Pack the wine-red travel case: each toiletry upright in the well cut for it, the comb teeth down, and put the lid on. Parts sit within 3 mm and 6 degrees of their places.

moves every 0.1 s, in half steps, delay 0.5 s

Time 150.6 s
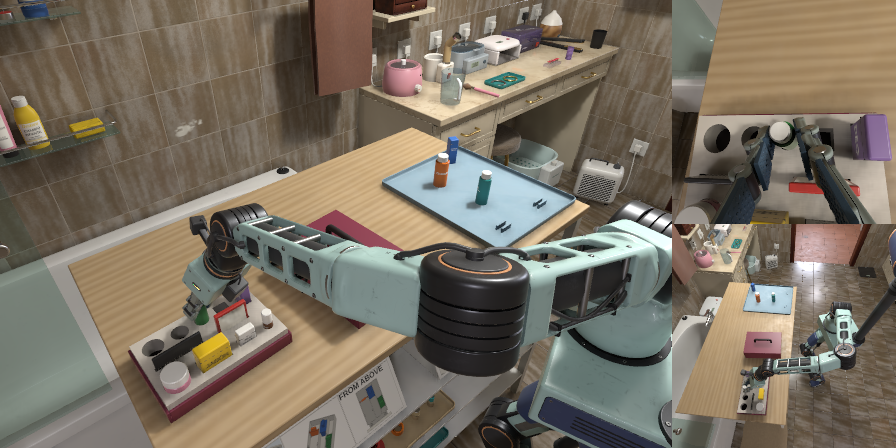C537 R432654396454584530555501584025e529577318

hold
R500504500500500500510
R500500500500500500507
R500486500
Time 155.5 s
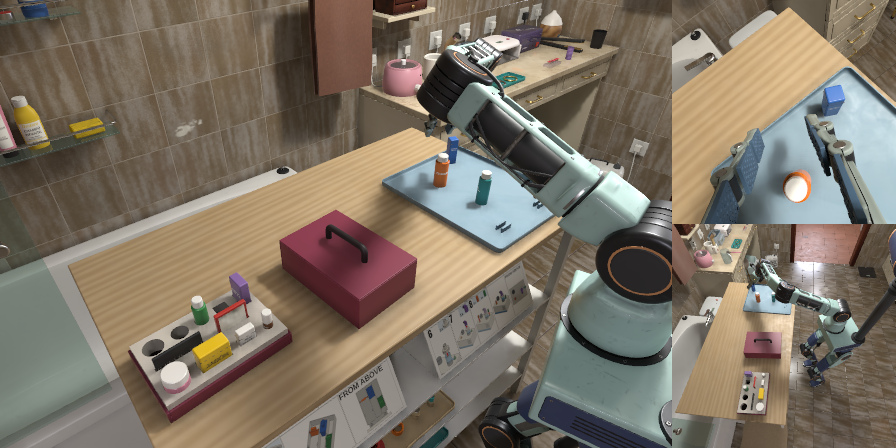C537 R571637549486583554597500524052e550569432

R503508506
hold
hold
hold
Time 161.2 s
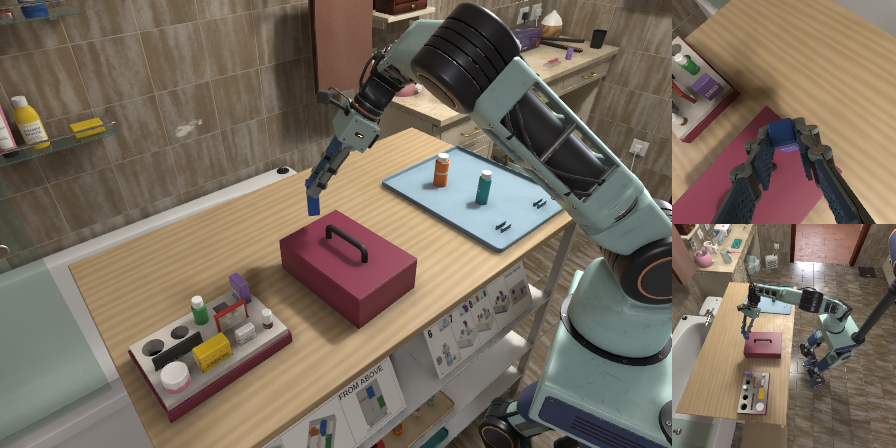C537 R481626451445583488478500598025e534541377

R426506415499470501500
R426506418499476501500
R431510425501484501500
R438514432501492501500
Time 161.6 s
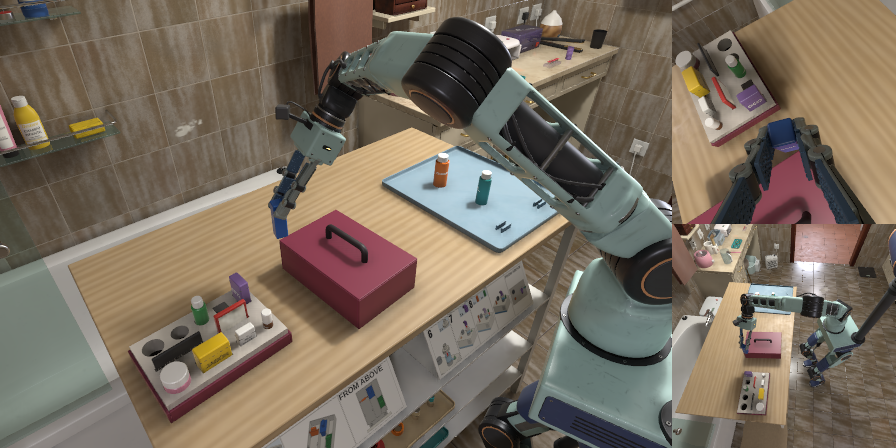C537 R465627433451583473452500588025e531545373

R456528451499496501500e483526480
R473542470
R490558490
R499562499
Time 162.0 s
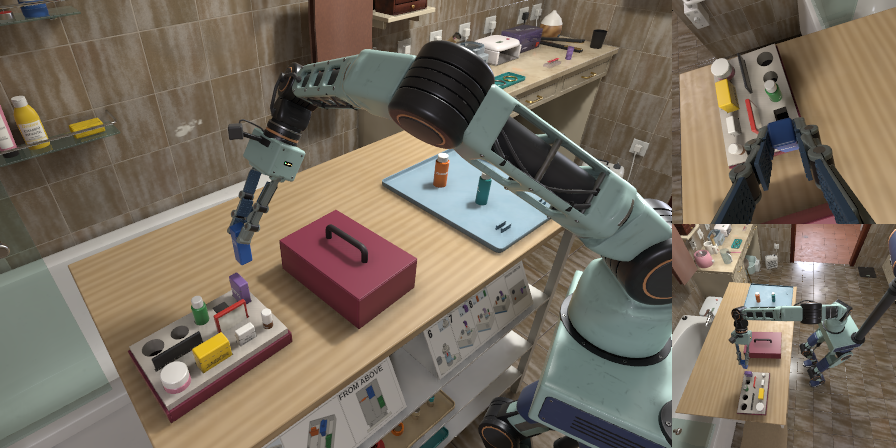C537 R449628415457583463435500576025e527550370

R500550500
R501532501
R501514501
hold
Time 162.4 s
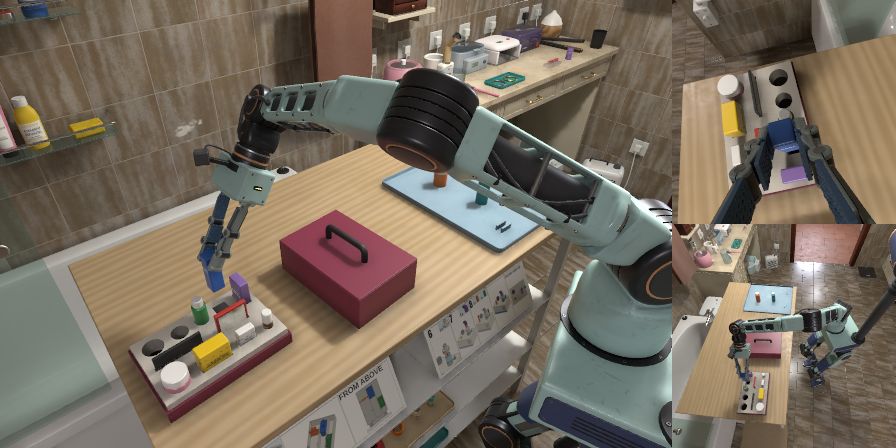C537 R440637405458582462432500574025e523556367

hold
R501500499
R503504500
R504508501500502500500
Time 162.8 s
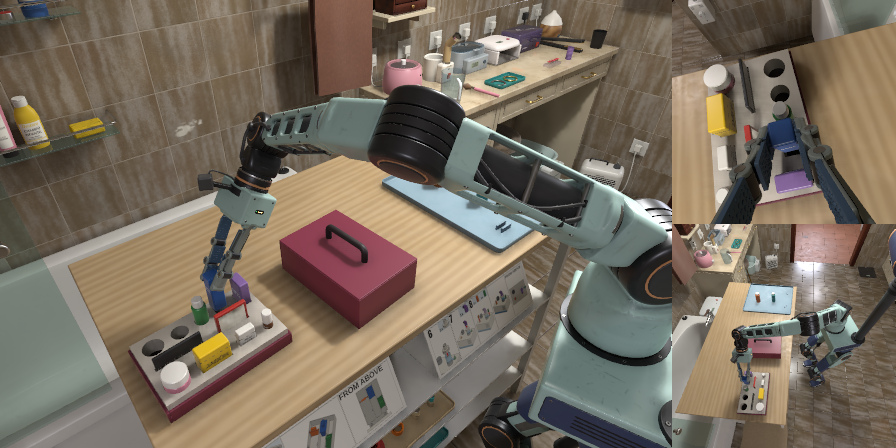C537 R440645405458582462433500574025e522559368

R503510503
R501510501
R501510501
R500510500
R500510500
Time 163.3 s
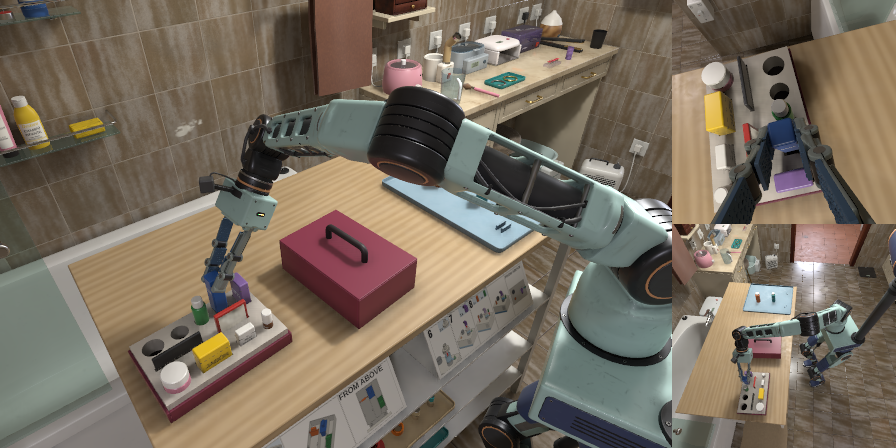C537 R440646405458582462433500574025e522559367

R500512500
R500512500
R500512500
R500510500
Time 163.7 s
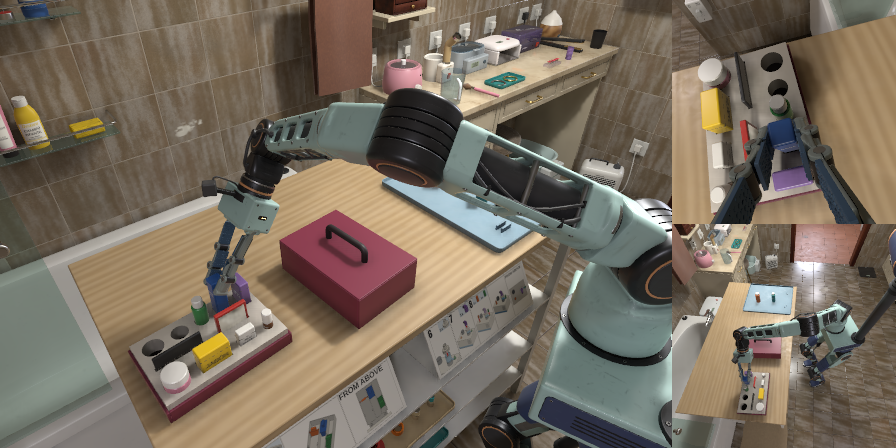C537 R441648406458582462433500574025e521560367

R500510500
R500510500
R500512500
R500512500
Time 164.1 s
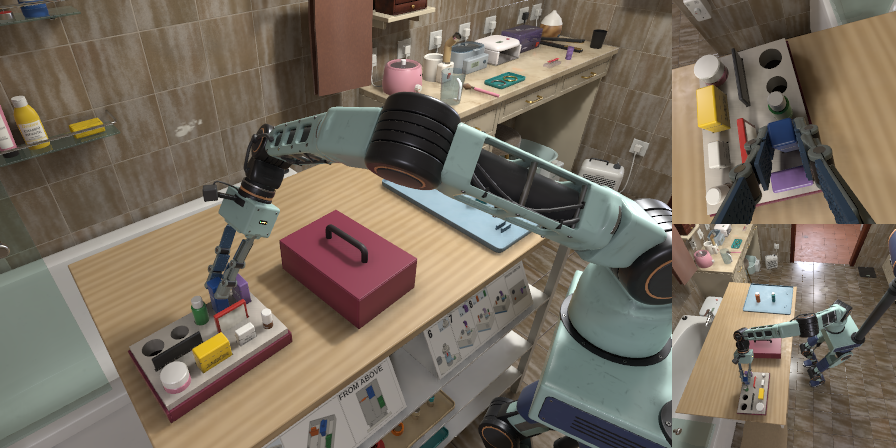C537 R441651406458582462433500574025e521561368

R500510500
R501510499
R501510499
R500506500
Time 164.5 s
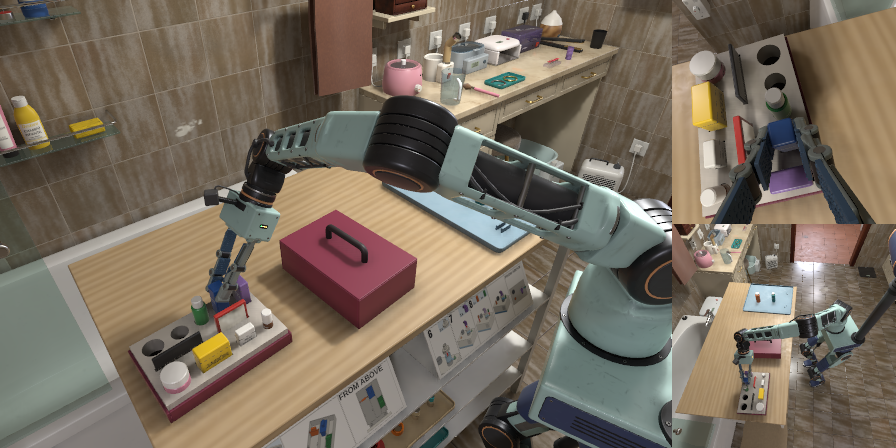C537 R441653406458582462433500574025e520562368

hold
hold
R500504500500500500510
R500500500500500500507
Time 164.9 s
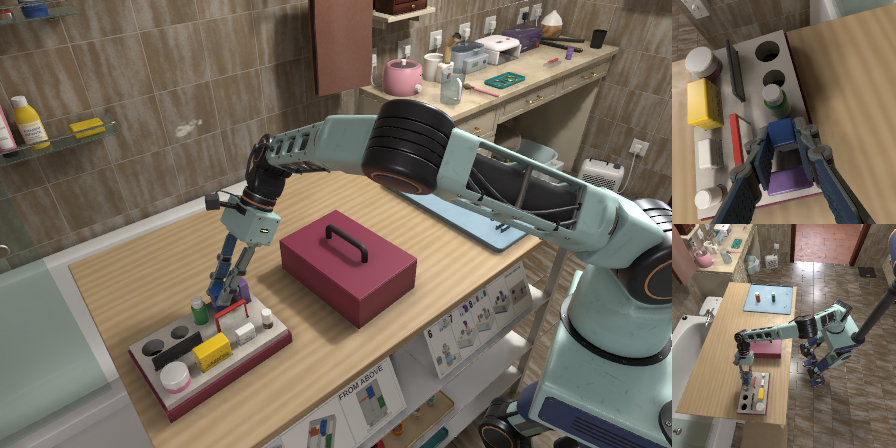C537 R441655406458582462433500574025e520563368

R500486500
R501466501
R507446507500502500500e511476491
R516432516
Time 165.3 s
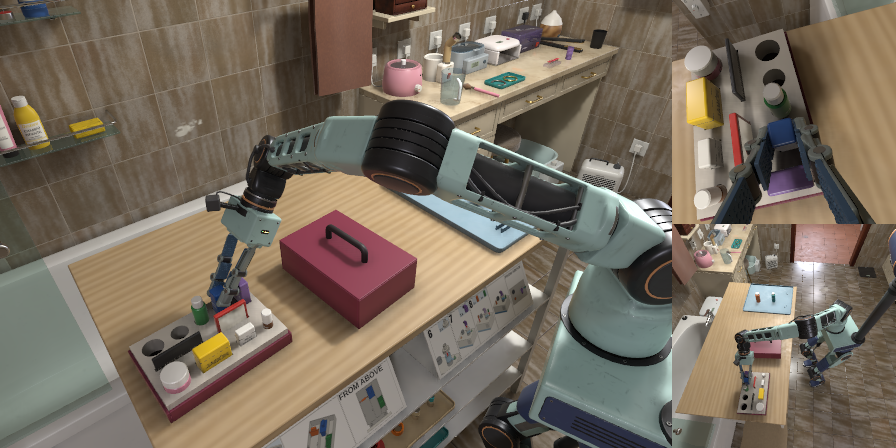C537 R441655406458582462433500574026e520563368

R538440538500506500500
R562452562500514500500
R575468575500522500500
R576480573499526499500e521468507
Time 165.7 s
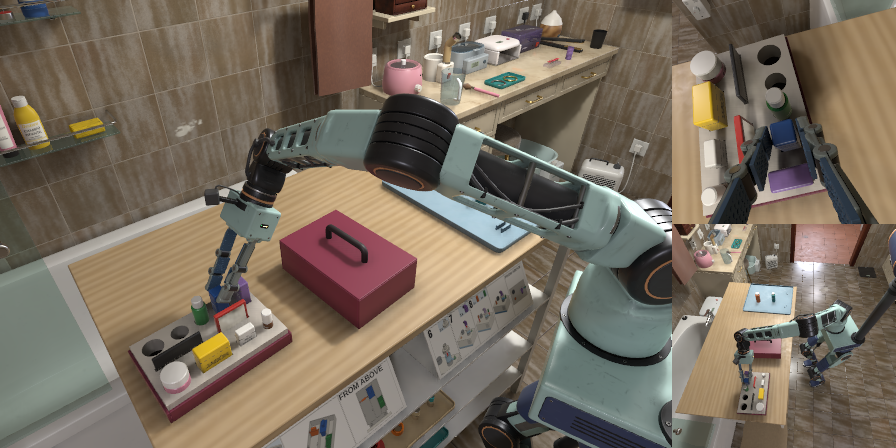C537 R441648406457582462434500575032e521560367

R575486575500532497500
R575488575500536497500
R579490576500536497500
R578492578501536499500e517480511
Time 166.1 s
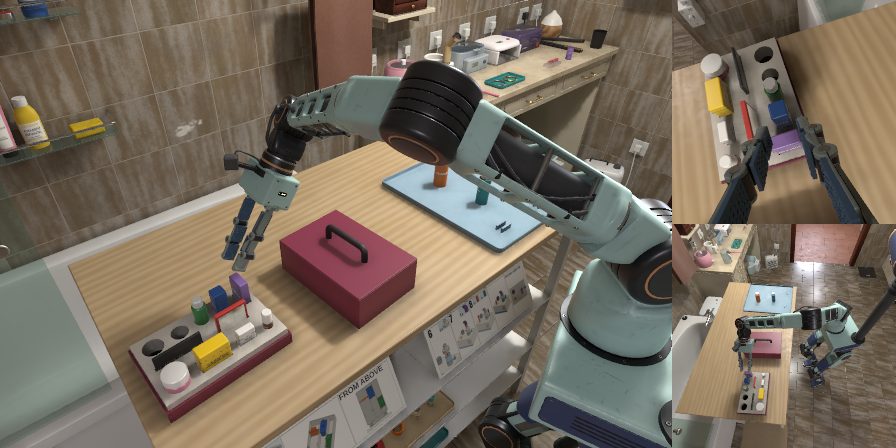C537 R453638418453582467442499581032e527550369

R578494578501536499500e514486511
R578496575500536497532e513488516
R577498576500536497500e510490518
R579498579500538500500e509492523
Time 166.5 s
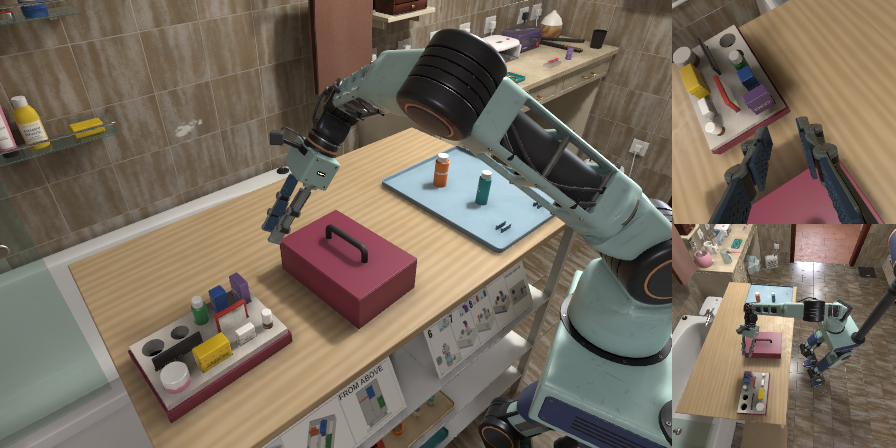C537 R473635437446582482468500595032e532544371

R577498576500536500500e507496524
R579500576500538497500e506500525
R577500576500536497500e504502527
R577500576501536499500e504504530
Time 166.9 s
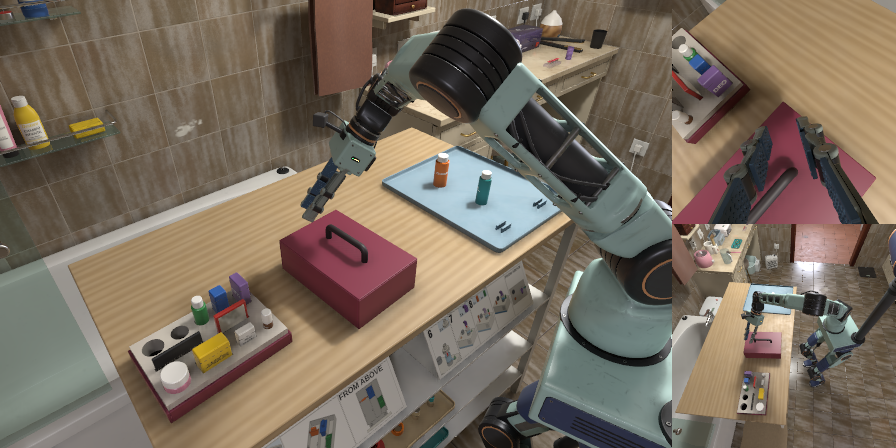C537 R488634451444583495492500600041e535541374

R579500576501536499500e503506531
R578502575501536499500e500510534
R581502578501538499500e501512538
R581502578499538499500e503514540
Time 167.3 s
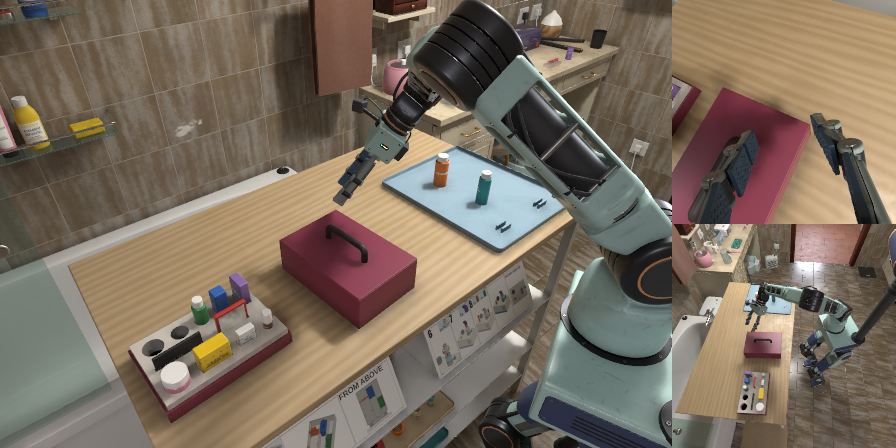C537 R505634468445583511520501598064e536540381

R579502576500538500500e501516541
R579504576501538499500e501518541
R579504576501538499500e501522544
R579504576501536499500e504524547
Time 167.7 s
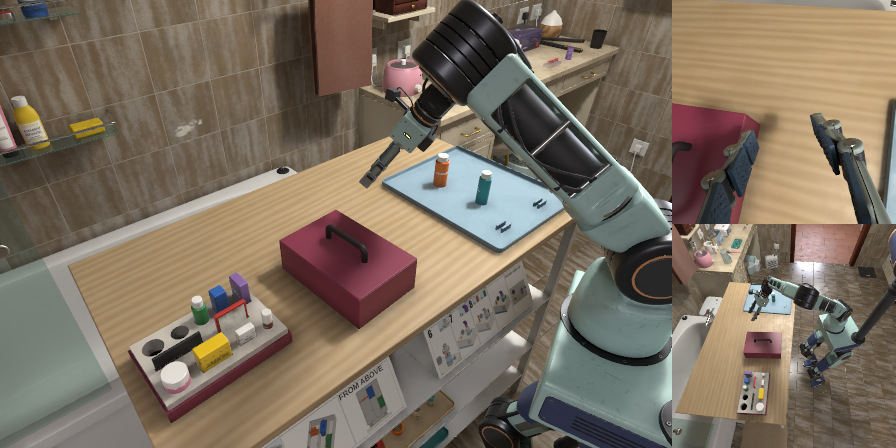C537 R523634485450583526546500589064e537542388

R581506578501536499500e507526549
R578506575501534499500e510528549
R578508575501530499500e514530557
R575510572501524499500e520530559
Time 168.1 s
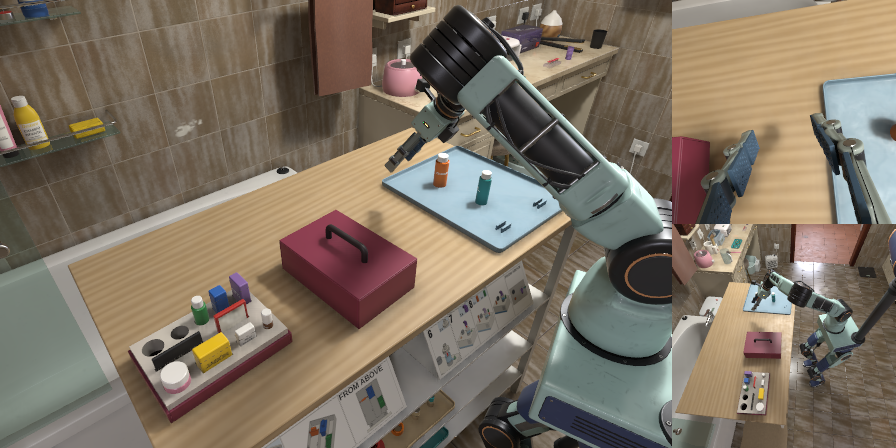C537 R543634504461583539572501570064e537546398

R565514562500516500500e526528557
R550516547501508501500e524524547
R533514530
R517512517
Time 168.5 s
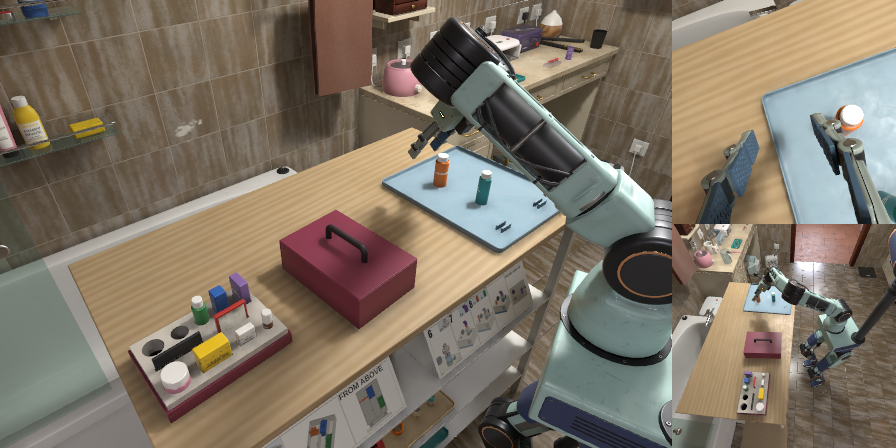C537 R560636520472583547586500551064e540552410

R507508507
hold
hold
hold
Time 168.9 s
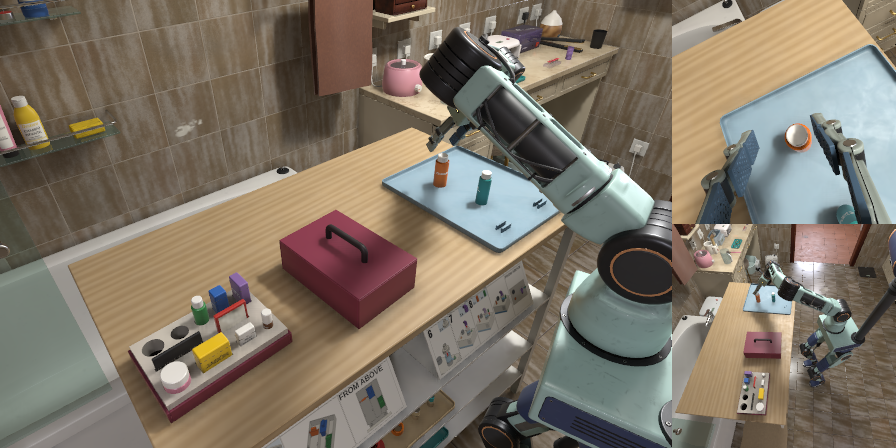C537 R570639529474583549589501546064e545557421

R500512500
R499526499
R499538499
R500540500
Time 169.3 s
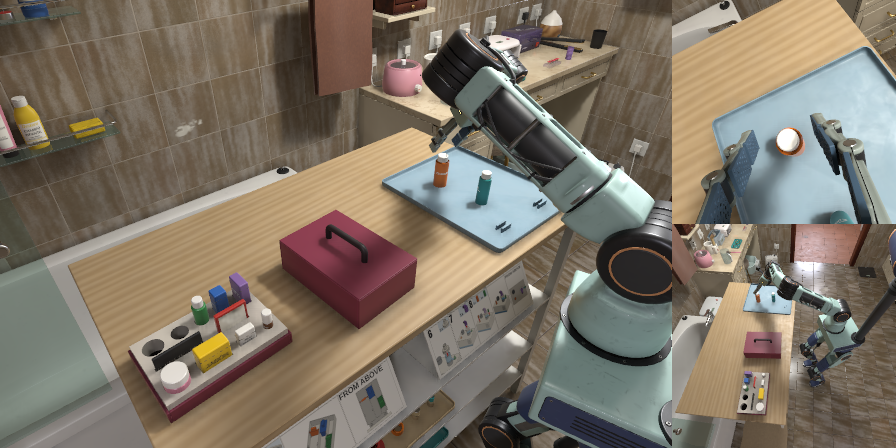C537 R570640530474583549589500546064e546558422

R500532500
R500522500
R499518499
R500518500
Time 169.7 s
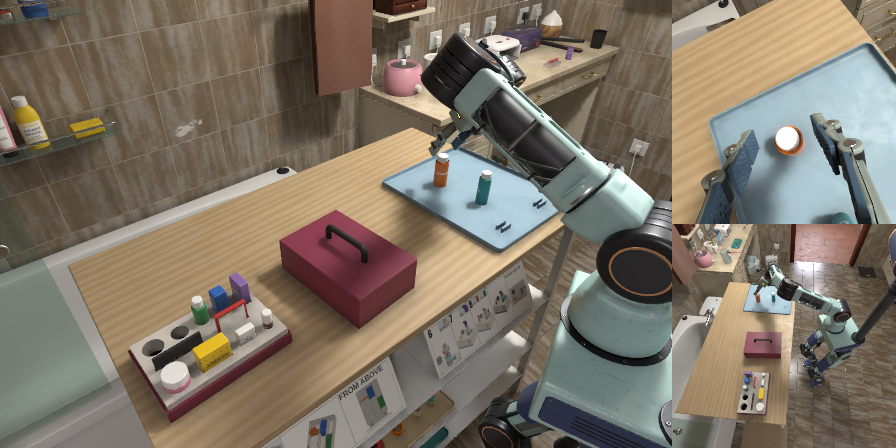C537 R570645530474583549589500546064e545560423

R500518500
R500516500
R500510500
hold
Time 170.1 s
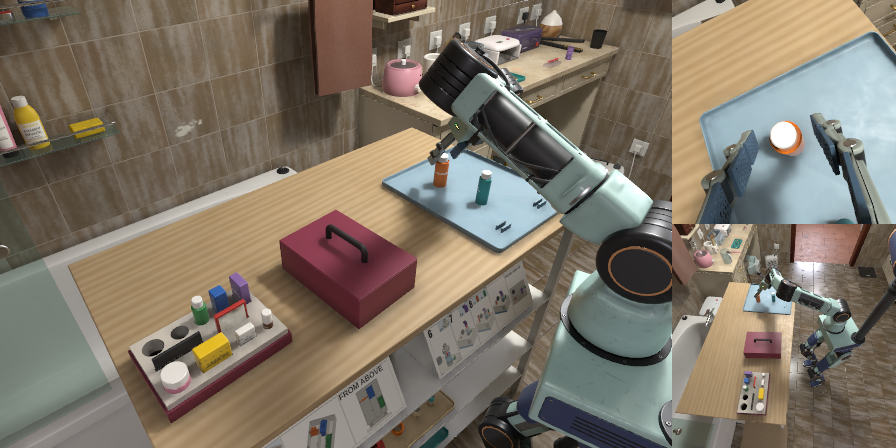C537 R570651530474583549589500546064e545562425

R500500500
R500500500499500499465
hold
hold
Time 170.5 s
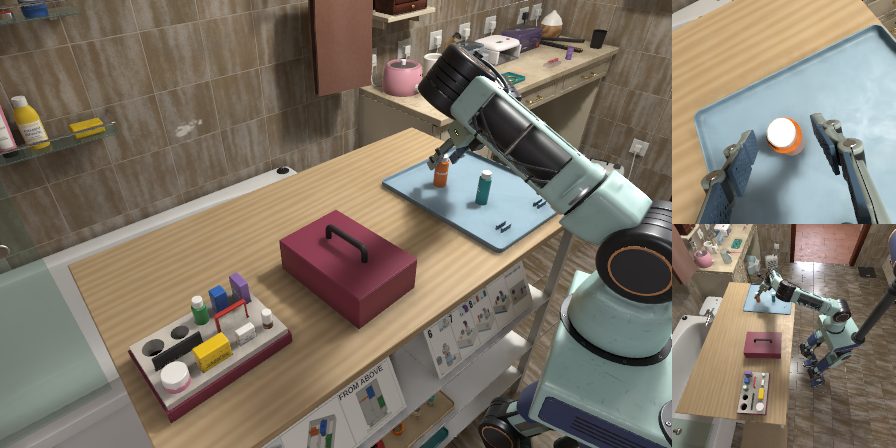C537 R570654530474583549589500546064e545564425

hold
hold
R500502500
hold
hold
